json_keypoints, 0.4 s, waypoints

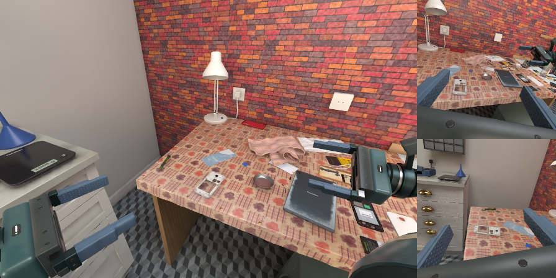R 328 -394 243, 77 63 -7, 62 -71 34, 110. L 362 47 263, 40 -91 -7, -91 -40 0, 110. Base. Head -21 30. Camera 114 -33 498, 81 -31 -50, -36 -93 0
{"right": {"points": [235.7, -470.1, 251.9, 288.3, -347.9, 221.7, 368.3, -440.6, 265.3]}, "left": {"points": [314.0, 156.5, 271.6, 303.0, 20.7, 263.1, 421.9, 73.3, 263.2]}, "base": [0.0, 0.0, 0.000], "head": [-0.369, 0.519]}

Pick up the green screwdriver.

{"right": {"points": [235.1, -470.0, 252.0, 287.9, -347.9, 221.8, 367.7, -440.7, 265.5]}, "left": {"points": [313.8, 156.3, 271.6, 302.7, 20.6, 263.2, 421.6, 73.1, 263.3]}, "base": [35.1, -5.4, 0.186]}
